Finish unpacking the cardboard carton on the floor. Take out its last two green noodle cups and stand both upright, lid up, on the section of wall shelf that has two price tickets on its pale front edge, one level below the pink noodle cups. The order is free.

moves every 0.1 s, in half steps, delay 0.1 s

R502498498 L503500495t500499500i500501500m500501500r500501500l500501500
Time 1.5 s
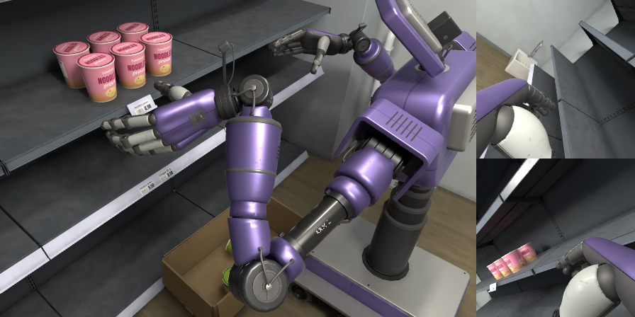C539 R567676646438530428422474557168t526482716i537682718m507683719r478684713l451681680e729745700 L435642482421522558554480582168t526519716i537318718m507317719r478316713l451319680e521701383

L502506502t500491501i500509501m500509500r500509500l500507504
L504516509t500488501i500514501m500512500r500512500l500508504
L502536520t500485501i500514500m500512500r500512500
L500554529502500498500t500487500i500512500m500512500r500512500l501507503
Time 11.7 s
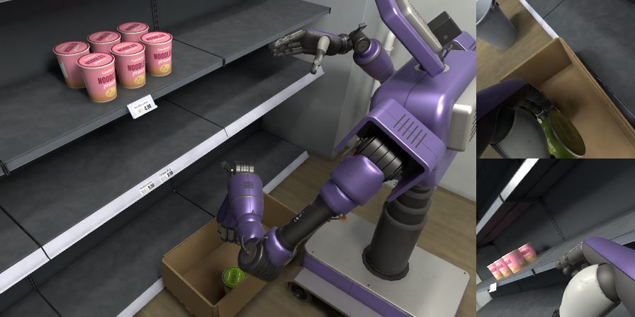C539 R566676646438529427422474557168t526482716i537682718m507683719r478684713l451681680e729745700 L509846562531588535555453569103t526481718i537351720m507354720r478357713l452343691e528761444

L463388465529510475500e474448422
L451388474530510481500e478448429
L444390480531508485500e482450438
L439390483534508488500
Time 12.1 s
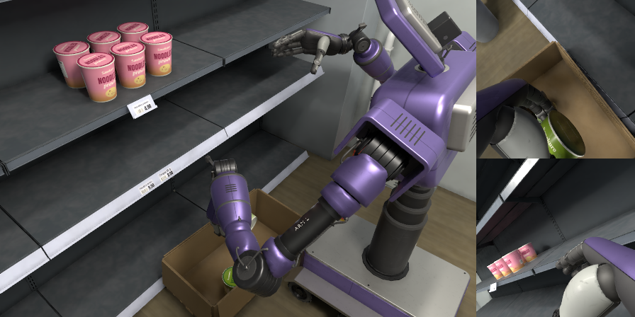C539 R567676646438529427422474557168t526482716i537682718m507683719r478684713l451681680e729745700 L502822556545573551550432554103t526481718i537351720m507354720r478357713l452343691e524749423

L440390481536508494500
L447390473537508500500
L454390467538506504500
L461394462538504506500
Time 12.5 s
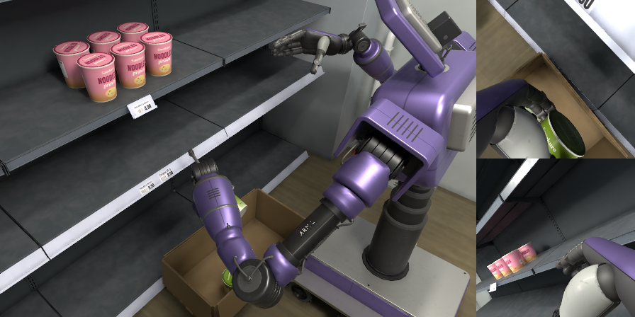C539 R566676646438529427422474557168t526482716i537682718m507683719r478684713l451681680e729745700 L490798552551557565551420531103t526481718i537351720m507354720r478357713l452343691e524737406

L466398460537504508500
L475408461533502511500
L479418462527500512500
L483426463525500511500e521456450
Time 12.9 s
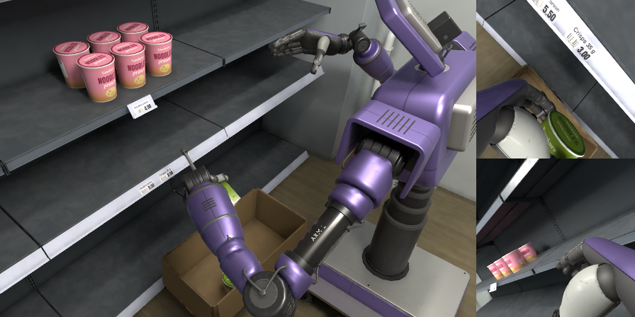C539 R566676646438529427422474557168t526482716i537682718m507683719r478684713l451681680e729745700 L484777545548543576558419509103t526481718i537351720m507354720r478357713l452343691e530725387

L484430467523502511500
L485434469521502512500e536518479
L487440468519500512500e553574500
L485436469522500514500e555580506
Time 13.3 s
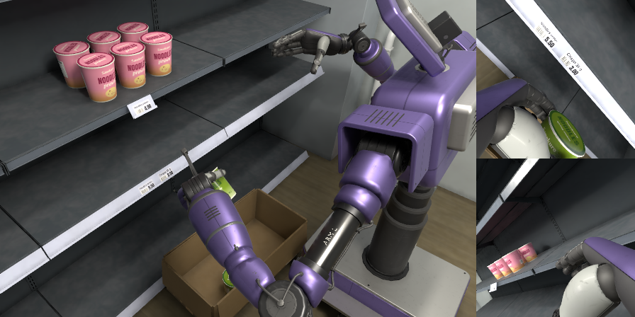C539 R566676646438529427422474557168t526482716i537682718m507683719r478684713l451681680e729745700 L480762539545536582566425496103t526481718i537351720m507354720r478357713l452343691e538717374

L476418467529502520500e554566504
L465400463533502527500e551560507
L452396462532500532500
L443398466532498534500
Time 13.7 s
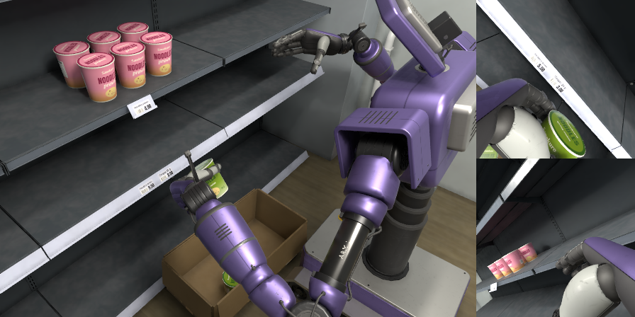C539 R567676646438529427422474557168t526482716i537682718m507683719r478684713l451681680e729745700 L473743532538528588579441485103t526481718i537351720m507354720r478357713l452343691e554731372

L431404475531496536500
L418416482529494538500
L404434493527492539500t502492500m500504499
L392452504523488538500
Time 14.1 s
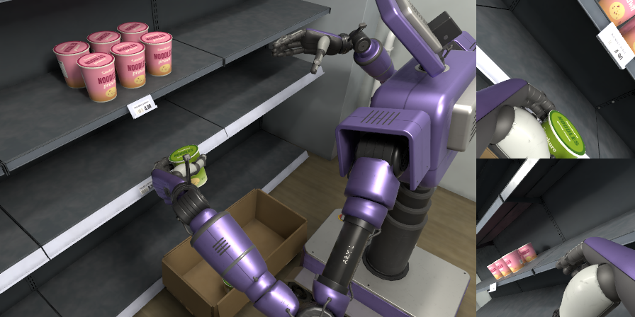C539 R567676646438530428422474557168t526482716i537682718m507683719r478684713l451681680e729745700 L456724527529520594593471477103t526481718i537351720m507354720r478357713l452343691e559743378

L387470516520486534500
L385486524516484527500
L384504531513484520500
L387514536507486513500
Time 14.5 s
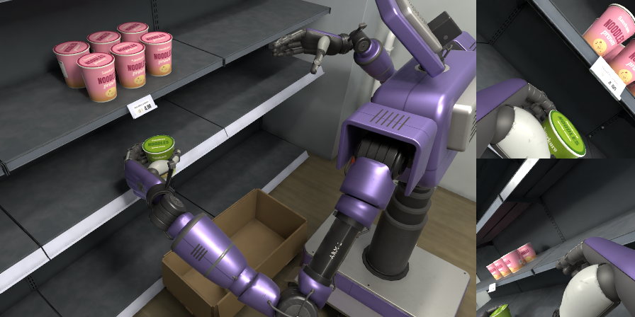C539 R567676646437530428422474557168t526482716i537682718m507683719r478684713l451681680e729745700 L432719531522514597598497478103t527482718i537351720m507355719r478358713l452343691e551753394

L394520539503486505500
L400522537
L413520532
L426516527
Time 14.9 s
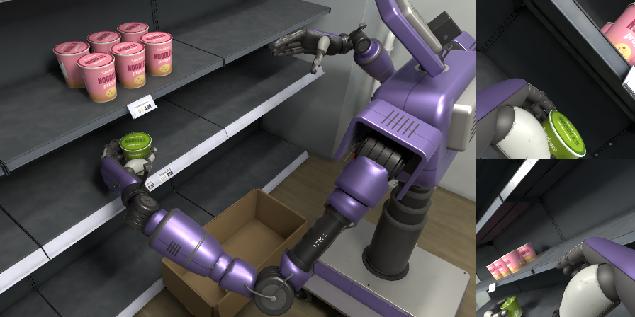C539 R567676646437530428422474557168t526482716i537682718m507683719r478684713l451681680e729745700 L409722539520511597598503479103t527482718i537351720m507355719r478358713l452343691e536755413

L443514521
L456510516
L470508511
L481504508
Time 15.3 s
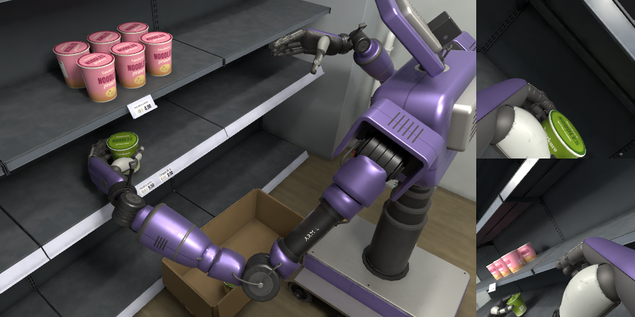C539 R566676646437530428422474557168t526482716i537682718m507683719r478684713l451681680e729745700 L397725544518511598598502481103t527482718i537351720m507355719r478358713l452343691e528753423

hold
Lt500492500m500503500
hold
L502496498
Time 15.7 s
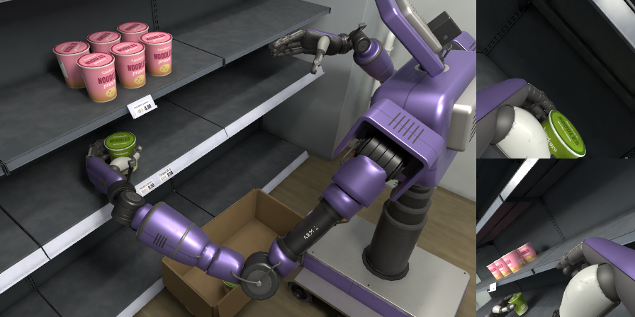C539 R566676646438530428422474557168t526482716i537682718m507683719r478684713l451681680e729745700 L395726544516512598599501484103t527482718i537351720m507355719r478358713l452343691e527752424

hold
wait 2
L504494499
hold
L502496498
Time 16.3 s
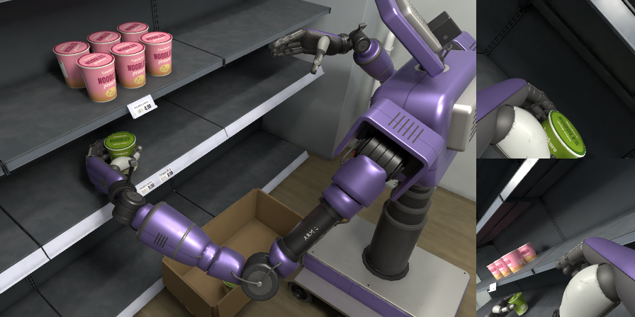C539 R566676646438530428422474557168t526482716i537682718m507683719r478684713l451681680e729745700 L395726545515512598599501484103t526482718i537351720m507354719r478358713l452343691e527752423

hold
hold
L504500499
L504504499
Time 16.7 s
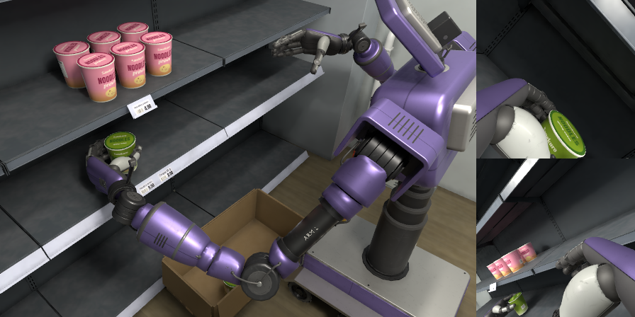C539 R566676646438530428422474557168t526482716i537682718m507683719r478684713l451681680e729745700 L395726544515512598599501484103t526482718i537351720m507354719r478358713l452343691e527752423

L502508498
L502508498
L502508498
L502508500
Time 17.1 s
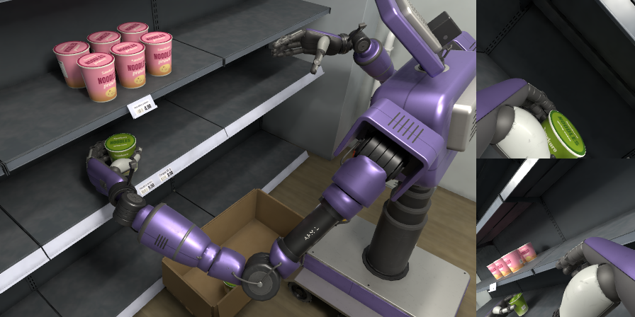C539 R566676646438530428422474557168t526482716i537682718m507683719r478684713l451681680e729745700 L395728544515512598599501484103t526482718i537351720m507355719r478358713l452343691e528753424

L502508500
L502508500
L502508498
L502508498
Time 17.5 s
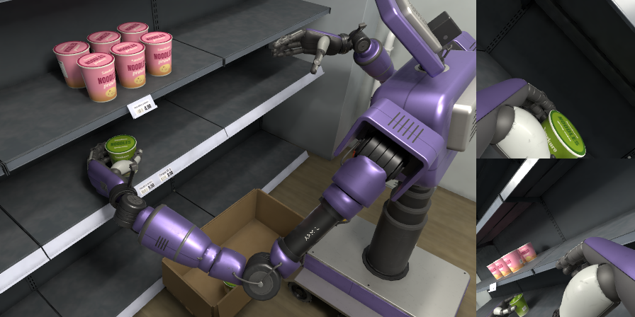C539 R566676646438530428422474557168t526482716i537682718m507683719r478684713l451681680e729745700 L395730545515512598599502484103t527482718i537351720m507355719r478358713l452343691e529754424

L502496500t499492499
L502494500
hold
hold
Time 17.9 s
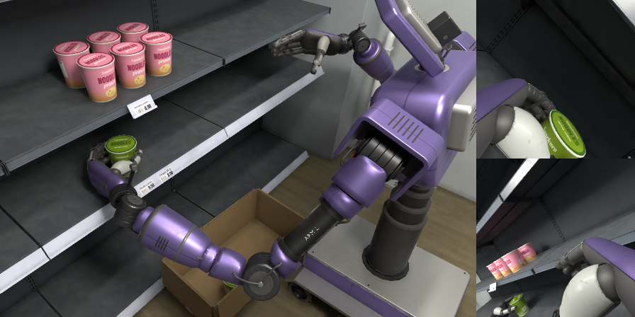C539 R566676646438530428422474557168t526482716i537682718m507683719r478684713l451681680e729745700 L395730545515512598599501484103t526482717i537352720m507354719r478357713l452343691e529754425

hold
hold
R498510490t500503501i500497501m500497500r500497500l500498501 L502498498t501493500i500503500r500501500
R491522479t500511501i500489501m500488500r500488500l500492504 L502500498t500497500i500501500m500501500
R482540467t500512501i500488501m500488500r500488500 Lt500501500i500499500m500499500r500499500l500499500
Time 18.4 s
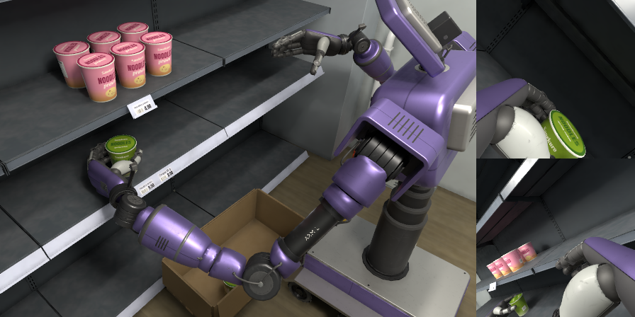C539 R566678645438530428422474557168t526483717i537681719m507681719r478682713l451679681e729745700 L395730544515512598599501484103t526482717i537352720m507354719r478357713l452343691e529754424

R474554457502502500500t500512500i500489500m500488500r500488500l500495503 Lt500502500i500498500m500498500r500498500l500498499
R467574444504502499500t500503501i500501500m500499500r500495500l501495503 Lt500503500i500497500m500497500r500496500l500496499
R463584435505504497500t500514502i500494501m500495500r500495500l501494503 L501498496t500504500i500496500m500496500r500495500l499494498
R459588429507504494500t500503500i500499500m500499500l500501500 L500494482t500512500i500489500m500489500r500485500l499488496
